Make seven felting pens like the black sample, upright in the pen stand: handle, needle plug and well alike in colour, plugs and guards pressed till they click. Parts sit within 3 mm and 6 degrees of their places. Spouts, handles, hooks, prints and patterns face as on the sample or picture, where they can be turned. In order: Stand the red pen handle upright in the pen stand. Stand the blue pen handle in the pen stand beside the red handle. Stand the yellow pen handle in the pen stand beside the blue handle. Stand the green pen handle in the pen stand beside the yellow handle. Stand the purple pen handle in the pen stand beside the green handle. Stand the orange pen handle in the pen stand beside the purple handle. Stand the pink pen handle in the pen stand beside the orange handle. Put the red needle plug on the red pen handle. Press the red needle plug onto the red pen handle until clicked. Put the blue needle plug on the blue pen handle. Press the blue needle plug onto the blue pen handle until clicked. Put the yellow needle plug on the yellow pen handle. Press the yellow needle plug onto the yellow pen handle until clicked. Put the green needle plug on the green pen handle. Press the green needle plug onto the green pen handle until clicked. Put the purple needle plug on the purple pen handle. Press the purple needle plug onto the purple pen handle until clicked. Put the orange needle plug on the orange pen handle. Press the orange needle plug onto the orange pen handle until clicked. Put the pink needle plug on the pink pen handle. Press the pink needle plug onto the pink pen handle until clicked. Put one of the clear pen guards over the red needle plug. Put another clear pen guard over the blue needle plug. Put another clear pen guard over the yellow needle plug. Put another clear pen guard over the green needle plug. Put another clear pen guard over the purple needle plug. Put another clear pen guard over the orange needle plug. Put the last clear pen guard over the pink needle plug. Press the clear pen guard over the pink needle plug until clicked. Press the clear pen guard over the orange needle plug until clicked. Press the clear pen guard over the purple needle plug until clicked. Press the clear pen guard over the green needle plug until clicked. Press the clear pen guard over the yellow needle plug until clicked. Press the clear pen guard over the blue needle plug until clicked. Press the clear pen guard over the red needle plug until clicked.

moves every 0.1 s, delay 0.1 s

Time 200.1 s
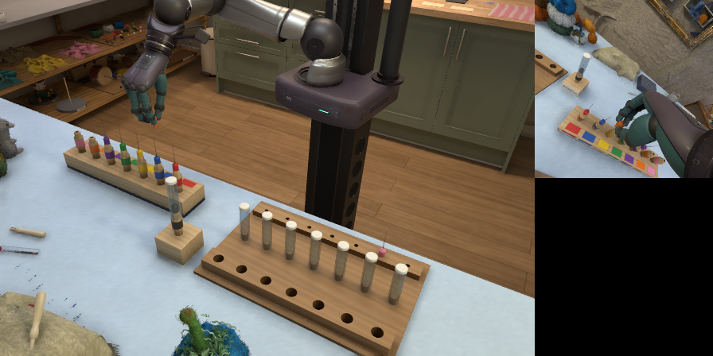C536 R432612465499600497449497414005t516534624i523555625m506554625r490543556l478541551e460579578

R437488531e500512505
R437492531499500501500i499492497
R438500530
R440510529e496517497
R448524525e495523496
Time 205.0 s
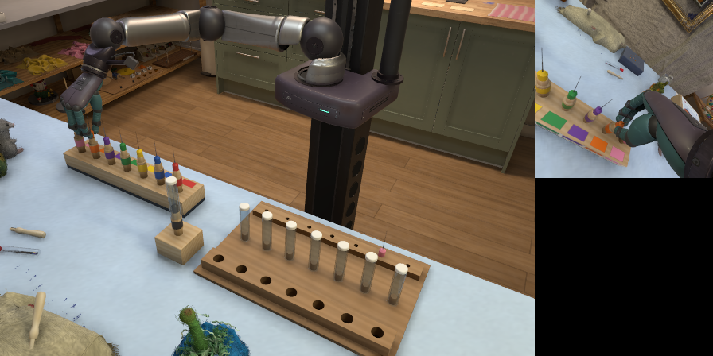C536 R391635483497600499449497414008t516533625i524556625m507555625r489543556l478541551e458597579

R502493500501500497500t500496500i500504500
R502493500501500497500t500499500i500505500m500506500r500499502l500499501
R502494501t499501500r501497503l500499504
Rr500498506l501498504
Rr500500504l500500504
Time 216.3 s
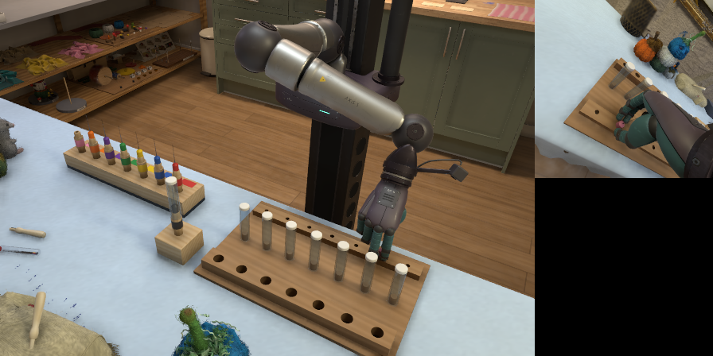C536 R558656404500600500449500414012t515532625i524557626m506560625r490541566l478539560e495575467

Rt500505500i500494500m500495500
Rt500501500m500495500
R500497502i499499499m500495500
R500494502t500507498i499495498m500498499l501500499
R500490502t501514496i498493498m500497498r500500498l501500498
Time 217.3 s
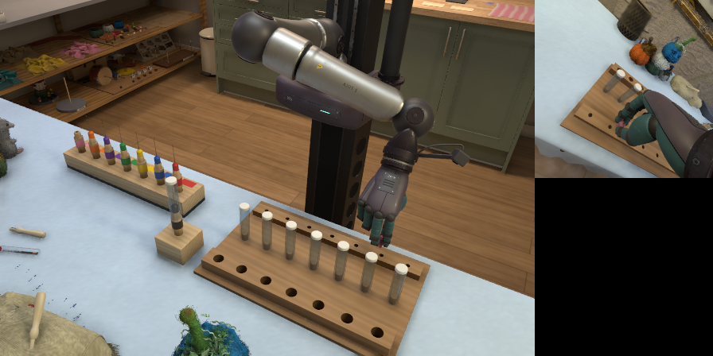C536 R556645405500600500449500414005t514535625i524553626m506556625r490541561l479539555e492569472

R452458525i498494498r500500497l500500498e461473544
R445465528e457477551
R440473531t502512496i498493497m499494497r500501497l500501498e457481556
R438479532t502510497i498493498m499495498l500501498e458486560
R436483533e460490564
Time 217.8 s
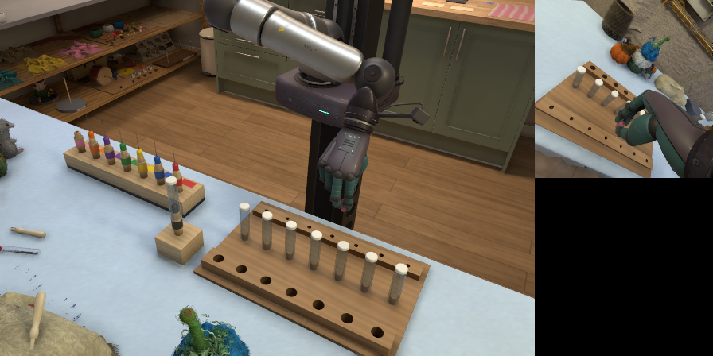C536 R533631416500600499449500414005t515535624i524553626m506556625r491541558l479540552e475560492

R435486533m500495498r499501499l500501499e463494567
R435488533i498493497r499501499e467497570
R435489533e472500571
R435489534e476502573
R435489534499500500500e481505574
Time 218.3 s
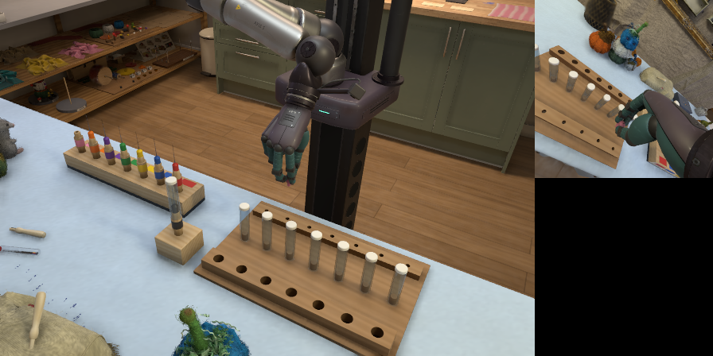C536 R506626429500600500449500414005t515535624i524553626m506556625r490542556l478541551e461558521

R435489534e486508572
R435489533499500501500e491510570
R436489533e495512567
R436489533e499514563
R436489533e502515560
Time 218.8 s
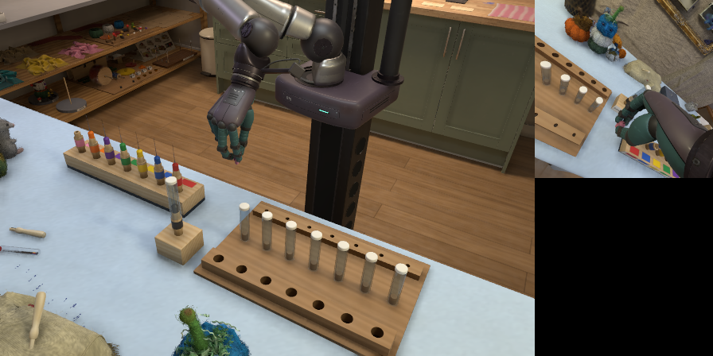C536 R479621442499600499449498414005t515535624i524553626m506556625r490542556l478541551e457562550

R435489533e504516556
R435489532499500500500e506517550
R435489533e507517544
R436489533499500501500e507518539
R436489533t502511496m500494497r500501499l500501499e507517533
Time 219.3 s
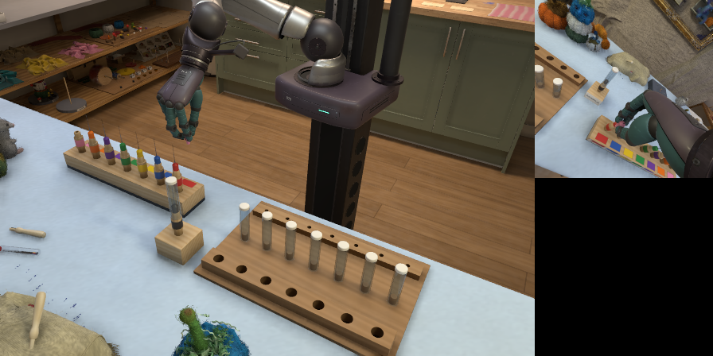C536 R455617454500600498449498414005t515535624i524553626m506556625r490542556l478541551e459568567

R436490533t502512496i498492497e506517527
R436490533t502513496e505517523
R436489533t503514496i498491497m500493497e503517517
R436489532499500501500e501518512
R436489532t502514495e500514507
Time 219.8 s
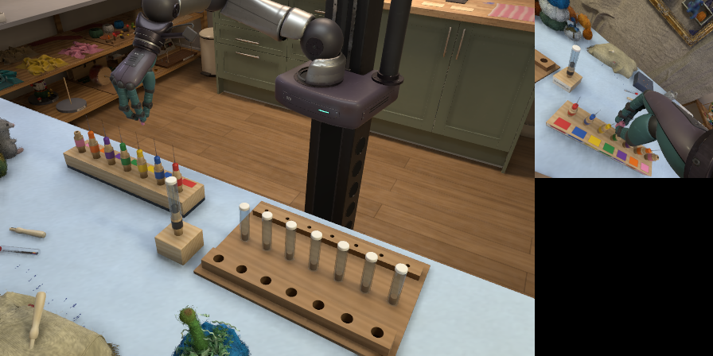C536 R425613468499600497449497414004t515535624i524553626m507556625r490543556l478542551e461577579

R436490532e499513504
R436491533e497512499
R437494533e494513494
R437500532e494514492
R439508531e492515488
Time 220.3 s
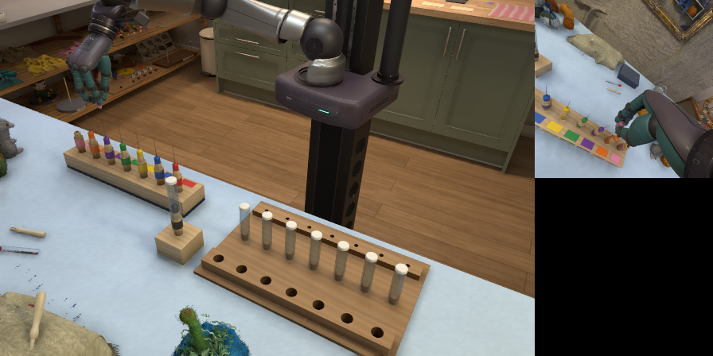C536 R398610481499600496449496414004t515535624i524553626m507556625r490543556l478542551e459582579

R446522528e491519487
R455533524
R470538516
R483536509
R494529504
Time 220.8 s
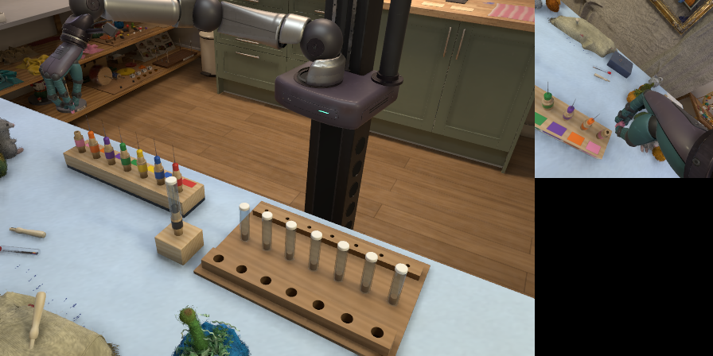C536 R380622490499600496449496414004t515535624i524553626m507556625r490543556l478542551e457590575

R499522502499500500500t502510497i498494497m499495497
R501514501
R501509500
Ri498494498m500495498
hold
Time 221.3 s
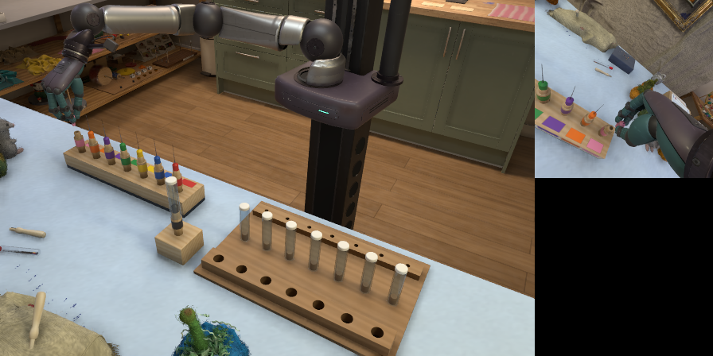C536 R379629490499600496449496414005t515535624i524553626m506556625r490543556l478542551e457593576

hold
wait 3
R503499500e499503499
R503499499
hold
hold
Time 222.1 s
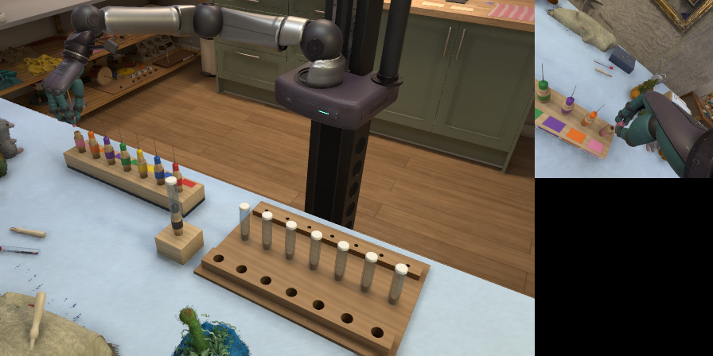C536 R380629490499600496449496414005t515535624i524554626m506556625r490543556l478542551e457594576

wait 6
R503501501
R503504502
R503506502
R502506501
R502505500
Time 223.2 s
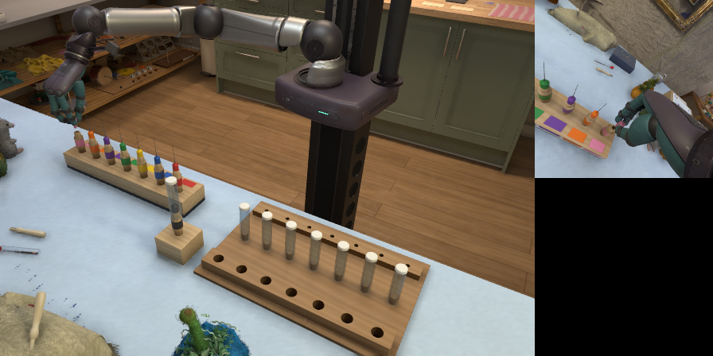C536 R380631491499600496449496414005t515535624i524554626m506556625r490543556l478542551e457595576

R502505500
R502506500
R502507500
R502507500
R501507500
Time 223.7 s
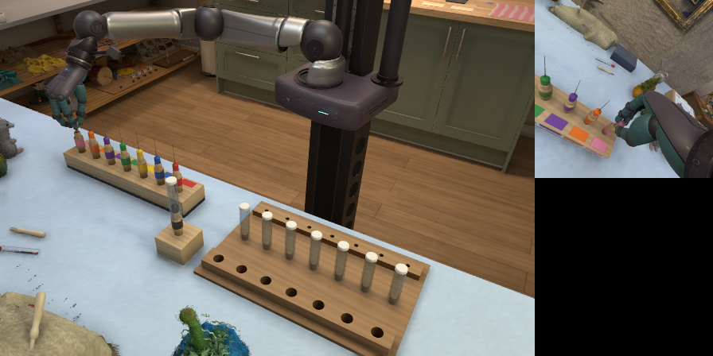C536 R380633491499600496449496414005t515535624i524554626m506556625r490543556l478542551e457596577

hold
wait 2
R502499500
hold
hold
Rt501505499i499497499m500497499
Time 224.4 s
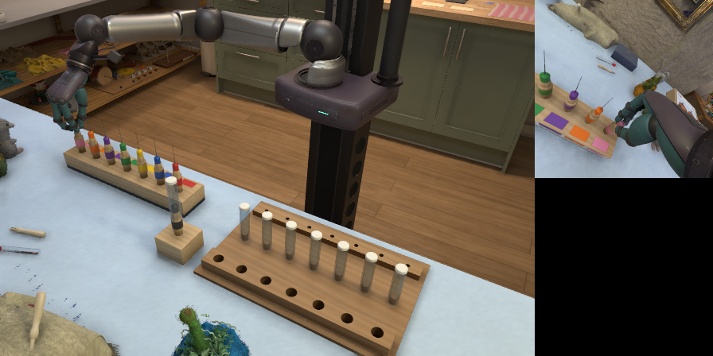C536 R380635491499600496449496414005t515535624i524554626m506556625r490543556l478542551e457597577

R501498500t500499500i500499500m500499500
Rt500498500i500502500m500502500
R501497500501500500500t500496500i500504500m500504500
R502496500503500500500t500495500i500513501m500507500r500499502l500499501
R501494499504500499500i499510499m500506500r500497503l501497503
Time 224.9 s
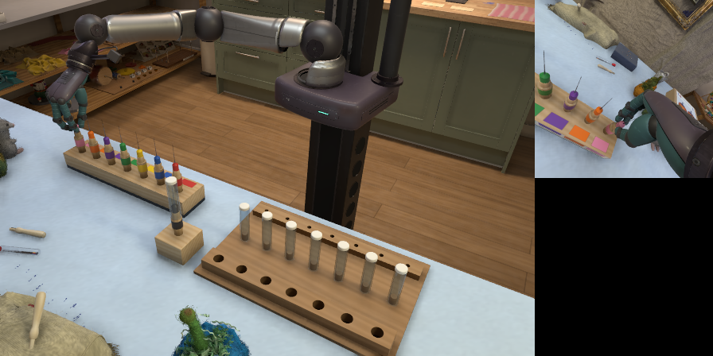C536 R380635491499600496449496414011t515532624i524557626m506559625r490543556l478542551e457596576

R501494499504500499500t500500499i499505499m500503500r500498506l500498504
R501494500t500502500i500499499r500499504l501498506
Rr500500503
R501497501r500500502l501500504
Rr500500502
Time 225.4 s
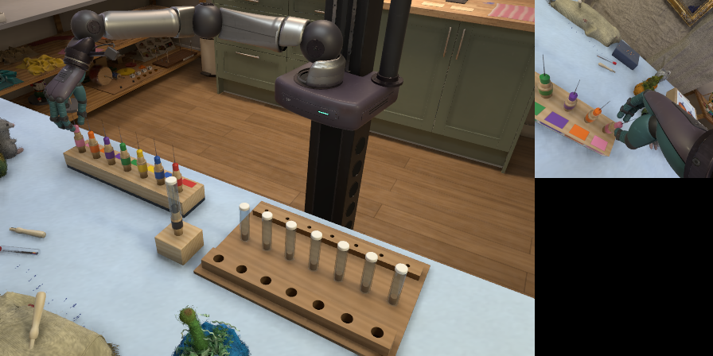C536 R380633491500600500449500414018t515531624i524563626m506563625r490540561l478539557e456594575

Rr500500502l500500502
Rr500500502
Rr500500502
Rt500505500i500494500m500495500r500500502
hold
Rt500505500i500494500m500495500
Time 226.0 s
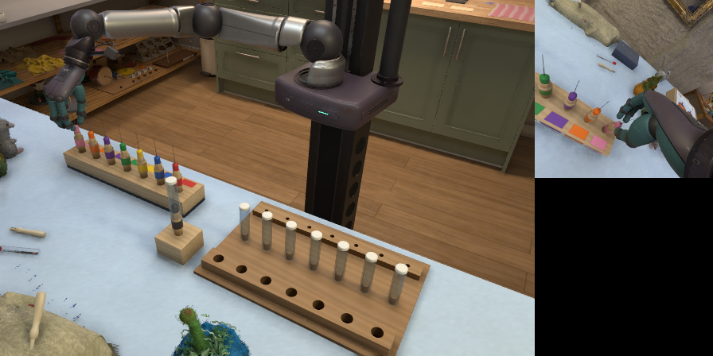C536 R380633491500600500449500414012t515533625i524560626m506561625r490540566l478539560e456594575

Rt500505500i500494500m500495500
Rt500505500i500494500m500495500
Rt500505500i499494500m500495500
Rt500502499i499497499m500499499
Rt501509497i498495498m499496498r500500499l501500499
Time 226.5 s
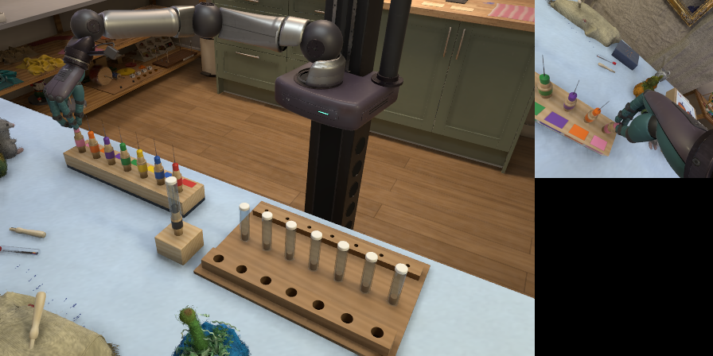C536 R380633491500600500449500414002t515537625i524553626m507555626r490540566l478539560e456594575

Ri499496498r500500498l501501498
Rt501510497m500495498r500500497
Rl500500498
R502500500r500501498l500500498
R502502500t500509497i499497499m499493497r500501498
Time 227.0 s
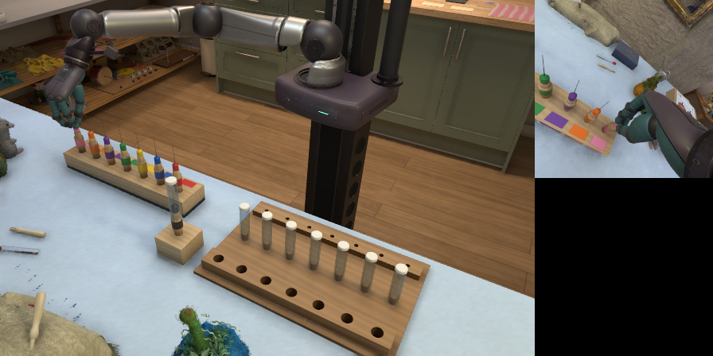C536 R380633491500600500449500414000t515539625i524551625m507556626r490540563l479539557e456594575

R502504500t501510497i499496499r500501498l500501498
R501507500t501512496m499492496r500501498
R501510500
R502514500
R502517501
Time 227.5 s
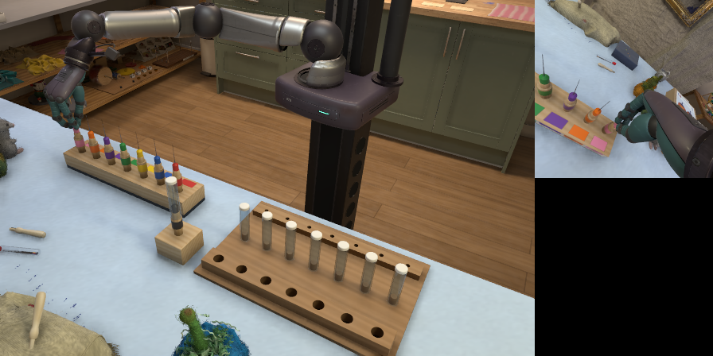C536 R380633490499600499449499414000t515540624i524551626m506555625r490542560l479540555e456594575

R501518501t501509497i499496498m500495498r500500499l500500499
hold
R500515501t501508498m500496499
R500510501
R500506501i498496499r500500501l501500501
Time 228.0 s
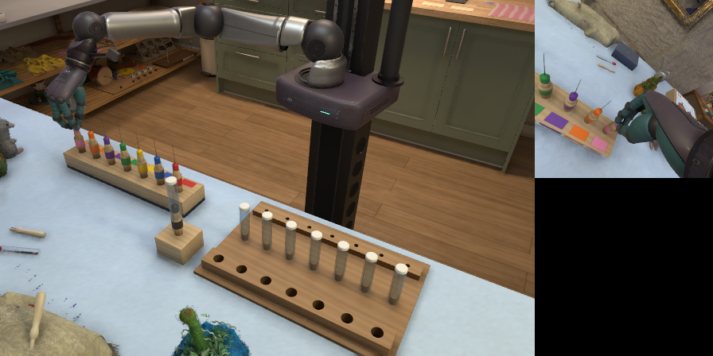C536 R380634490499600499449499414000t515540624i525551625m506555626r490542560l478540554e456594575

R501504501
R501504501e499504499
R501504501
hold
hold
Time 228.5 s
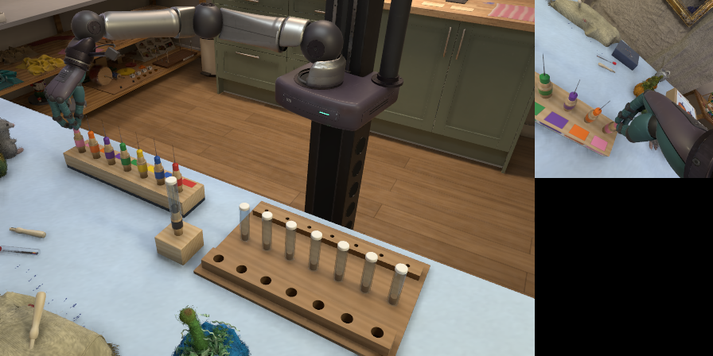C536 R380633491500600500449500414000t515540625i524551626m506555626r490542561l479540555e456594575

hold
Rt501506498i499497499m500496498
R501503500t500502499i500499499m500499499
Rt500499500i500501500m500501500
Rt500497500i500503500m500503500
Rt500495500i500505500m500505500
R502501501t500484500i500518500m500516500r500500502l500500502
R502494500t501471499i501533499m500525499
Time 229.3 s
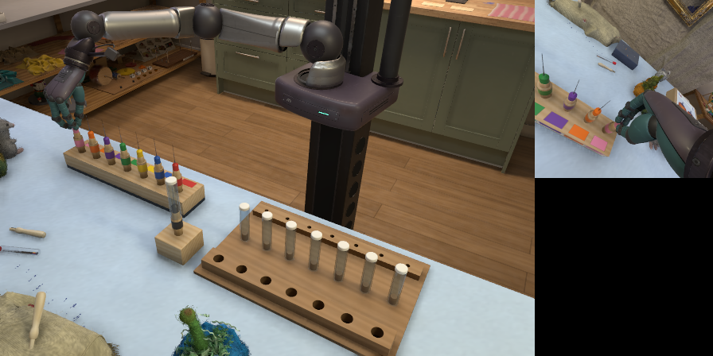C536 R380634490500600500449500414005t515536624i524554625m506558625r490542561l479540555e456594574

R504484499t500478500i499532498m500529498
R510468495t500488500i499515499m501513499r500500502l500500502
R518456490t500498500i499500500m501501500e502477500
R530453483i500495502r500500502e503475501
R542457475r500499501l500499501e505475503
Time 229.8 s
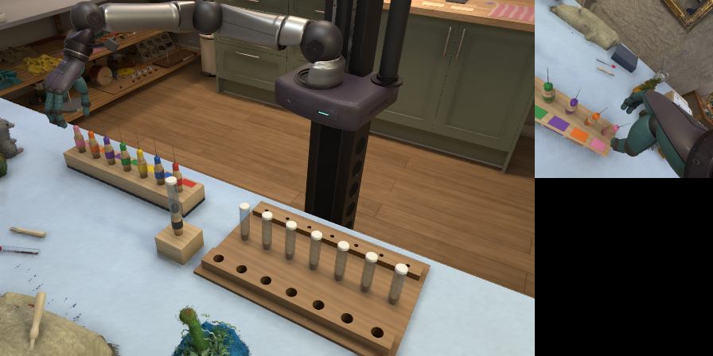C536 R383624489500600500449500414056t515512624i523583624m507583625r490542564l479540558e457587575

R552467468r500499501e505477503
R558477464e505478502
R561488463r500499501l500499501e505481502
R562495462e503482497
R563500461e501484493
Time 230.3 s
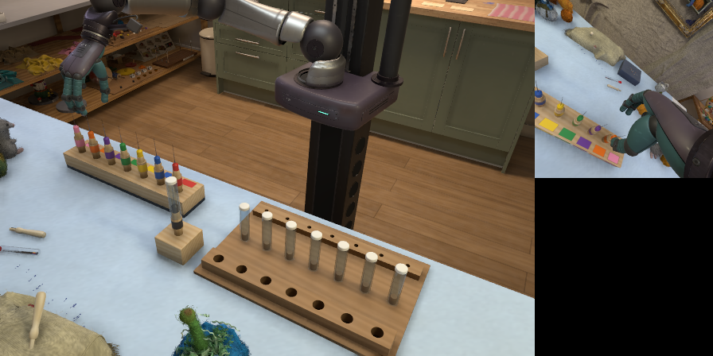C536 R404613475500600500449500414054t515513624i523581626m507581625r490540566l478539559e459578576

R563502461e500484490
R564504461e499484486
R563504461e498483482
R564504461e497482477
R563504461e497481473
